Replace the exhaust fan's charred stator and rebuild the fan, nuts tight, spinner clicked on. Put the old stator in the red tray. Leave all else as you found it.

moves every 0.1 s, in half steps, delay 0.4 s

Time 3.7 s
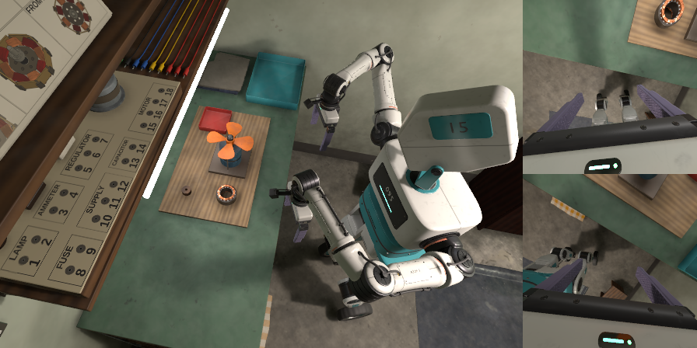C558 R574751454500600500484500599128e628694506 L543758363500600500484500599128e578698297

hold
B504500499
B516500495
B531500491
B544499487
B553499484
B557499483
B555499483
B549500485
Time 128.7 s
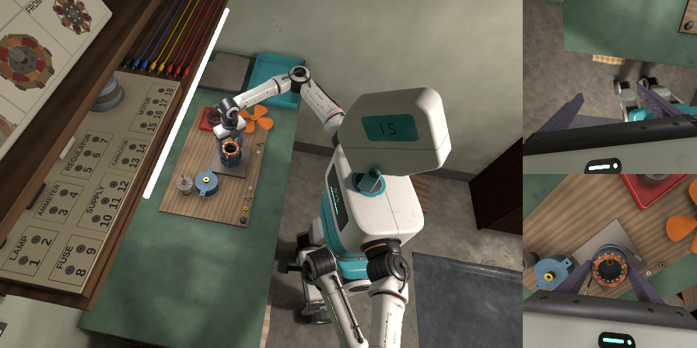C558 R485793464500600500583500556087e553717496 L546758306500600500492500600128e575708239

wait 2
R500500500
R500504500
R502506499e499494498
R502504499
hold
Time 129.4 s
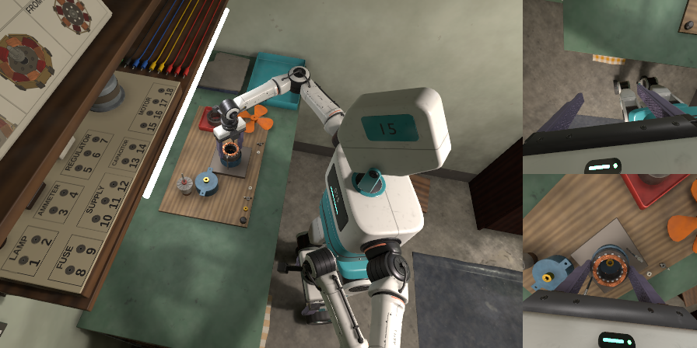C558 R485794464500600500583500556087e552717496 L546758306500600500492500600128e575708239

hold
hold
R500502500500500500518
hold
hold
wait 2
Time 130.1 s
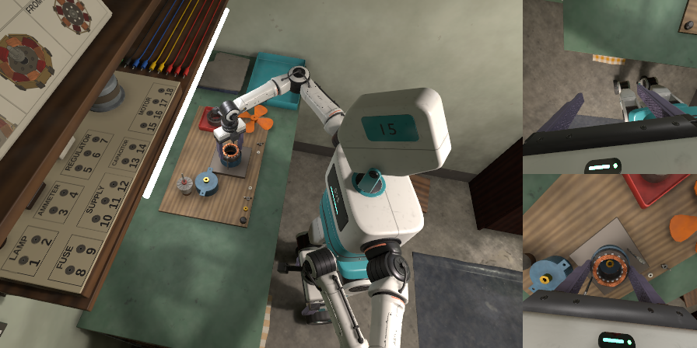C558 R485796464500600500583500556087e552716496 L546758306500600500492500600128e575708239

hold
R502492499
R502476499
R500460500500498500500
R497450500500496500500
R491448492503492500500
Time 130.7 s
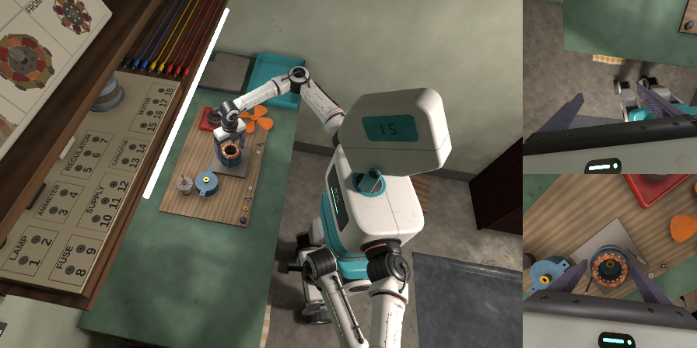C558 R485796464500600500583500556105e552716496 L547758306500600500492500600128e575708239

R478452482505486503500
R461456467507476505500
R441460452509466508500
R428466439512460511500
R425474435511454514500e445476447
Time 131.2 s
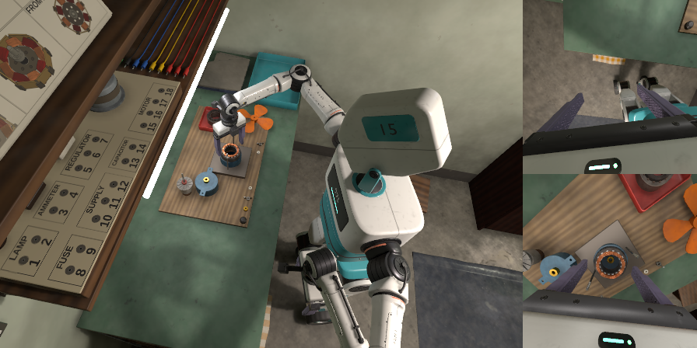C558 R484784462499600501580500560105e551713495 L547758306500600500492500600128e575708239

R422478434510452515500
R421482433509450518500
R420488429507452518500
R418488430504454517500
R425492435504460517500
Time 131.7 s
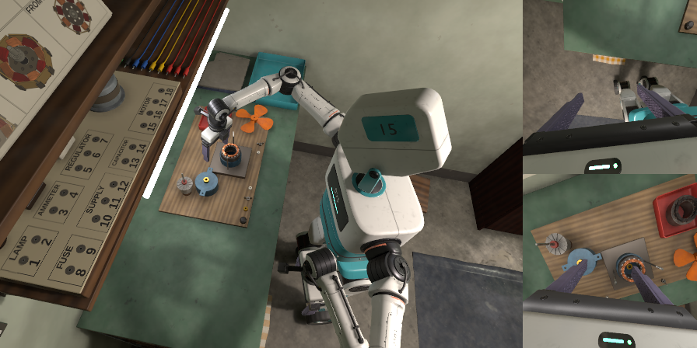C558 R466775447487599508553500585105e537707481 L546758306500600500492500600128e575708239

R434494440503468513500
R447496453500476510500
R462498466501484507500
R478498482499492506500
R492500493
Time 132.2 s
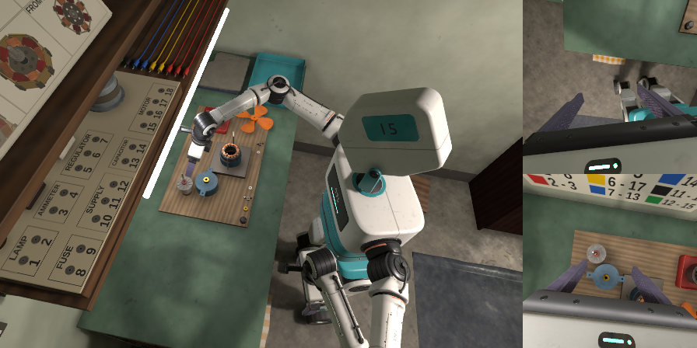C558 R445772428470595504514500599105e526708467 L546758306500600500492500600128e575708239

hold
hold
hold
hold
hold
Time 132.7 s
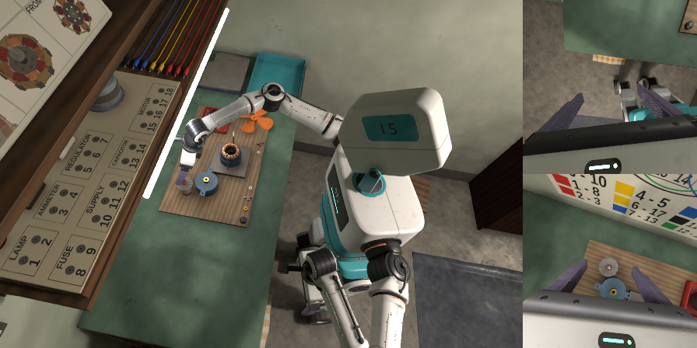C558 R438771422466594501503500600105e524708463 L546758306500600500492500600128e575708239

R498502501
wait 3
R500500500500500500460
R500500500500500500460
R500500500500500500460
hold
R500500500500500500460
R500500500500500500460
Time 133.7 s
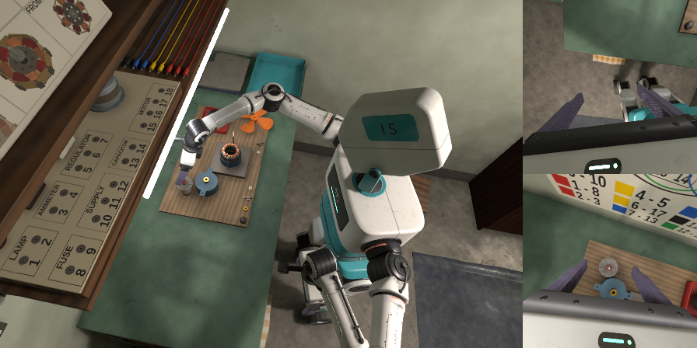C558 R438772422466594501503500600105e524709463 L546758306500600500492500600128e575708239

R500500500500500500464
hold
hold
hold
hold
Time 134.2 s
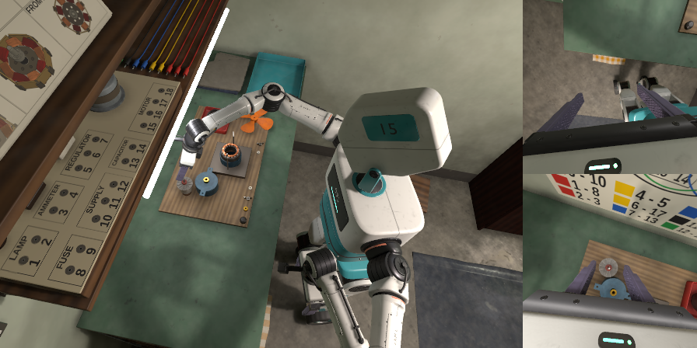C558 R438772422466594501503500600065e524709463 L546758306500600500492500600128e575708239

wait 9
R500506500
R500520500
R500534500
R500542500
R502540499
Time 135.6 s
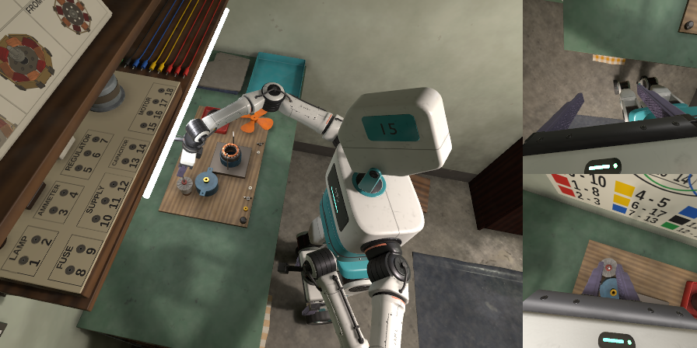C558 R438772422466594501503500600029e524709463 L547758306500600500492500600128e575708239

R500532500
R500520500
R501510502
hold
hold
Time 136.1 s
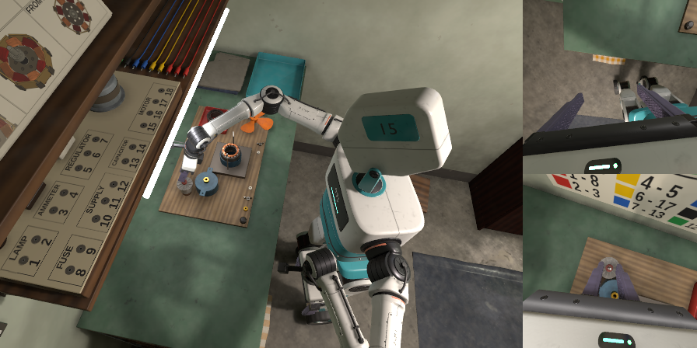C558 R438782422466594501503500600029e523713463 L546758306500600500492500600128e575708239

hold
R500500500500500500470
hold
hold
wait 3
R500496500
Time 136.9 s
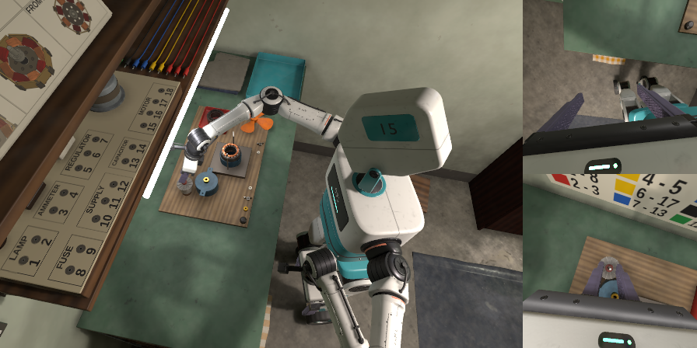C558 R438783422466594501503500600019e523714464 L546758306500600500492500600128e575708239

R500490500
R500480500
R499470498
R499466498
R500462500
R500468500
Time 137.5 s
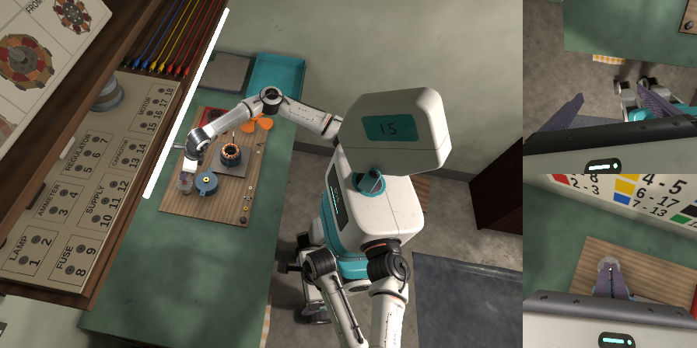C558 R438782422466594501503500600006e523713464 L546758306500600500492500600128e575708239

hold
R502494499
hold
R502496499
hold
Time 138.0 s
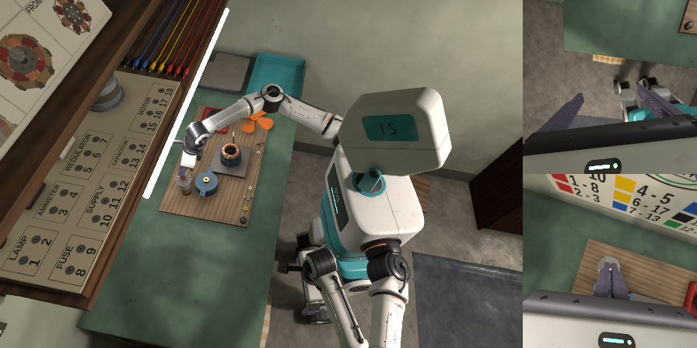C558 R438775422466594501503500600006e524710463 L546758306500600500492500600128e575708239

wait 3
R508482504e505488506
R517466512e514478517
R532448528e526470536
R547442542
R557438552
R565438556500500500500
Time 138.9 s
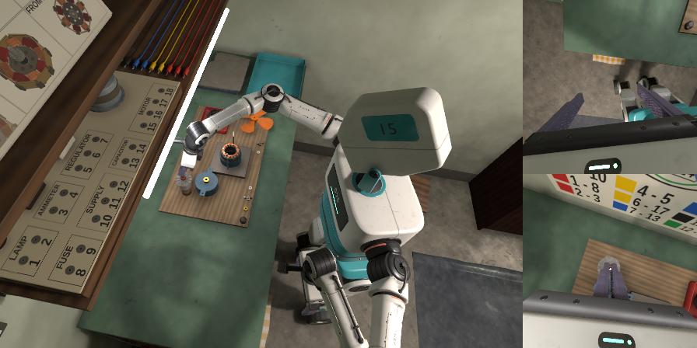C558 R439773422466594501503500600006e525708465 L546758306500600500492500600128e575708239

R570440559
R572444561
R571450563
R575456565
R577466567
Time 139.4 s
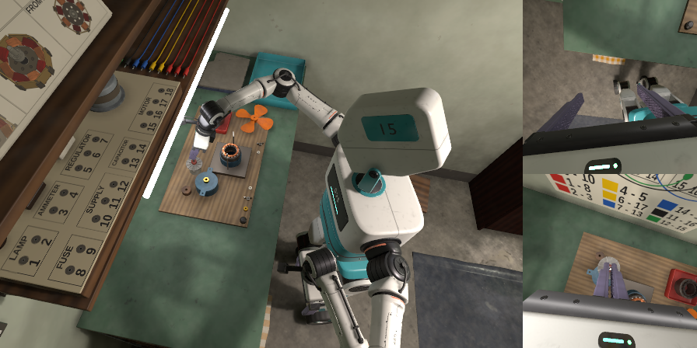C558 R453757435466594501503500600006e538702481 L546758306500600500492500600128e575708239

R575476565
R565494556
R552512546
R538532534
R525544521
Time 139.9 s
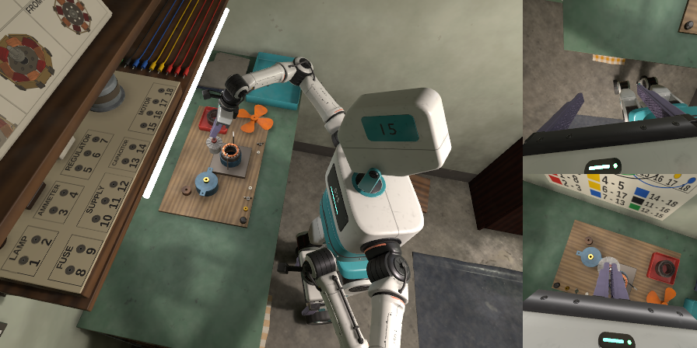C558 R473746453465594501503500600006e557705497 L546758306500600500492500600128e575708239

R513542510
R505530503
R503516500
R502504499
hold
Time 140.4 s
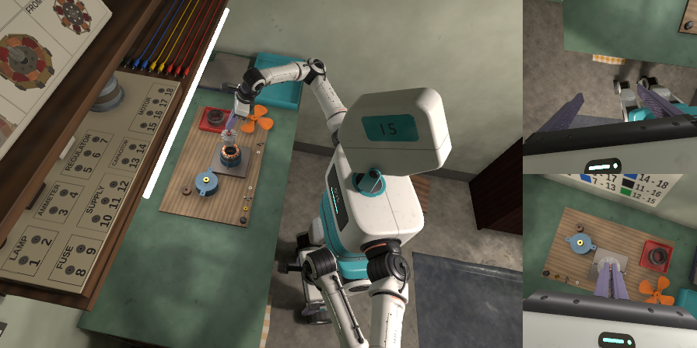C558 R484754463466594501503500600006e568713503 L546758306500600500492500600128e575708239

hold
R500512500
R500532500
R501552502
R500560500
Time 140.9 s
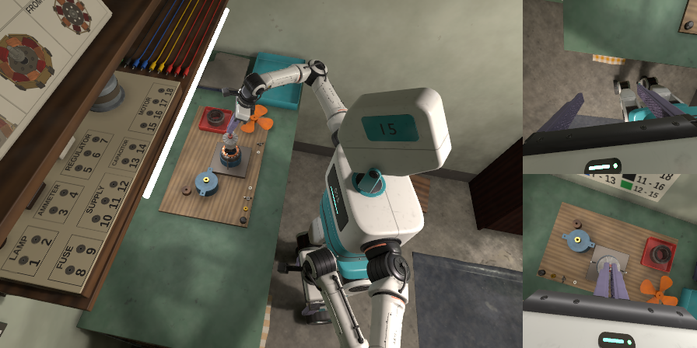C558 R485757463466594501503500600006e568713503 L546758306500600500492500600128e575708239

R502554499
R502542499
R503528500e502498499
R503518500
R502506499
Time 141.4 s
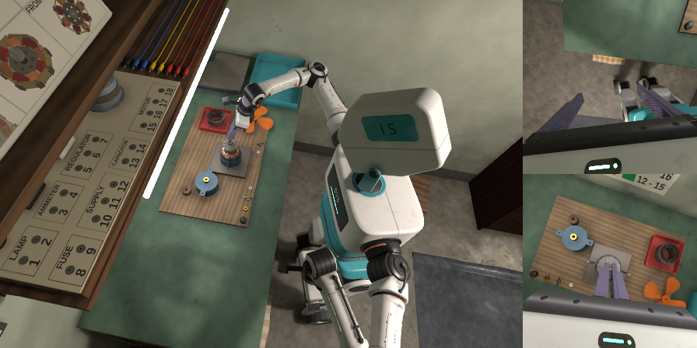C558 R485771464466594501503500600006e570717504 L546758306500600500492500600128e575708239

hold
hold
hold
R500504500500500500538
hold
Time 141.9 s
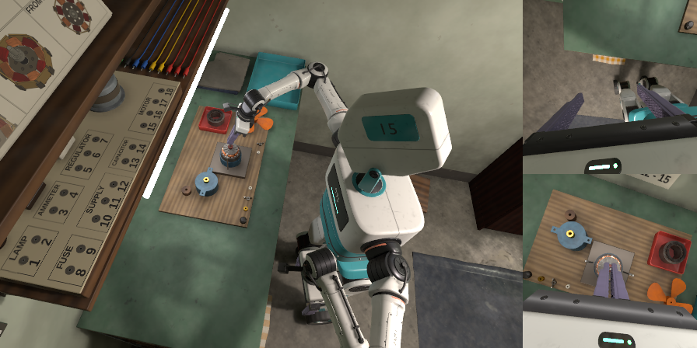C558 R485776464465594501503500600006e570717504 L546758306500600500492500600128e575708239

hold
R500504500499500498500
hold
hold
R500490500
R500476500
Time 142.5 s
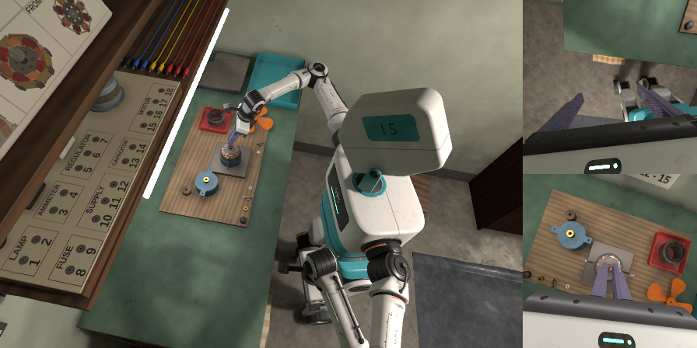C558 R485776463465594501503500600033e570717504 L546758306500600500492500600128e575708239

R500462500
R500452500
R496454495500500497500
R491468489
R482488478501502494500
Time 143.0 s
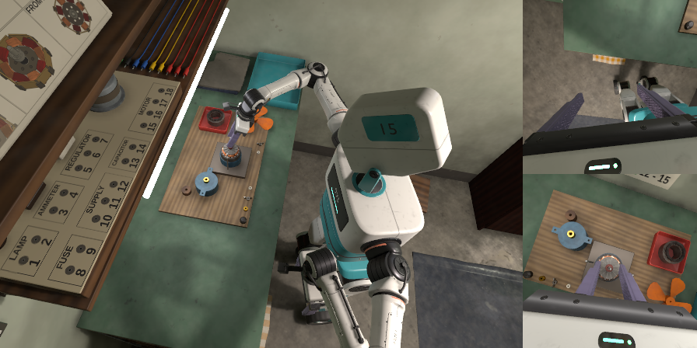C558 R485773463466594501503500600044e570716504 L546758306500600500492500600128e575708239

R474506464499504493500
R466524451498506488500
R458538441499508483500
R454548437499510480500e413478442
R455554434498510481500
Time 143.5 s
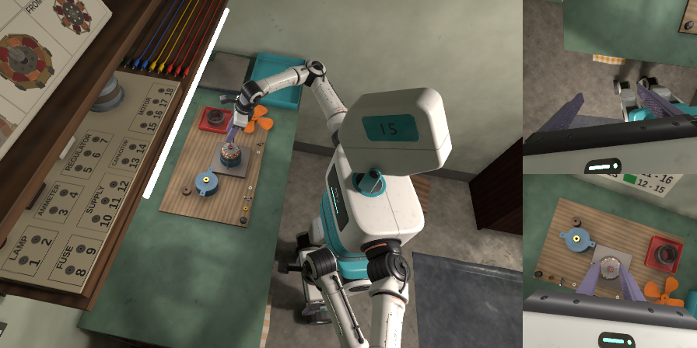C558 R482765460469595501504500600044e562712501 L547758306500600500492500600128e575708239

R453556435498510481500
R457562437498508481500
R461560442497508484500
R466554451496508488500
R474542464497504493500
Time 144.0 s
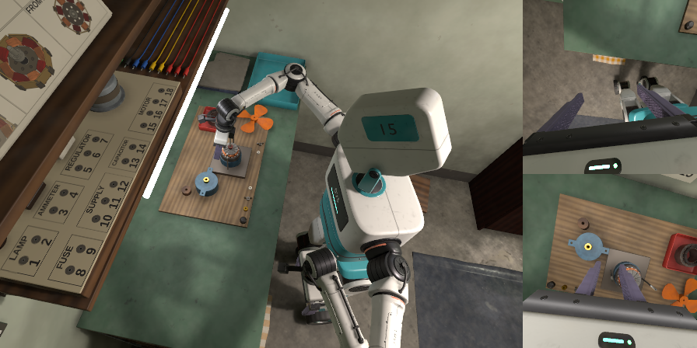C558 R470777443486599502513500599044e538709484 L547758306500600500492500600128e575708239

R482532478499502496500
R490520488499502498500
R496508495
hold
hold
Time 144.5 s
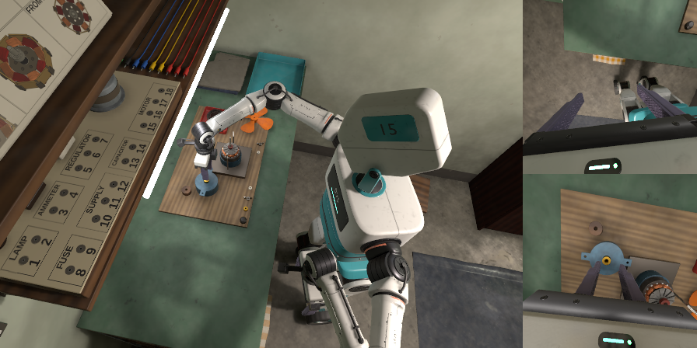C558 R461791430500600500519500598044e525715467 L546758306500600500492500600128e575708239

hold
R498500501
hold
R498500501
hold
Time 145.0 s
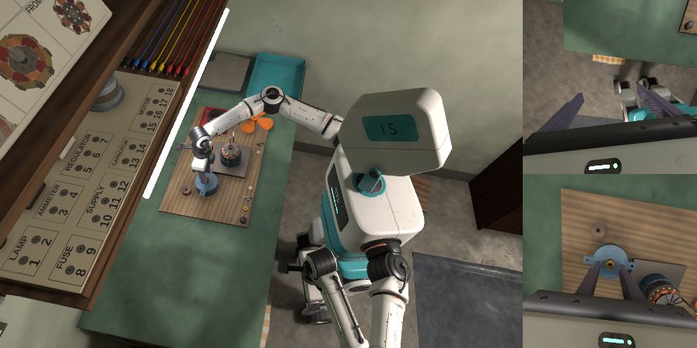C558 R461793429500600500519500598044e525715467 L546758306500600500492500600128e575708239

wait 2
R500508500
R500516500
R500524500
R500528500
R500524500
R500516500
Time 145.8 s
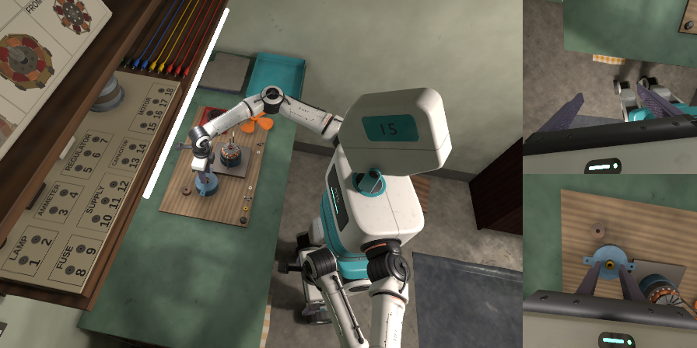C558 R460794429500600500519500598044e525716466 L547758306500600500492500600128e575708239

R500508500
hold
hold
hold
R500500500500500500460
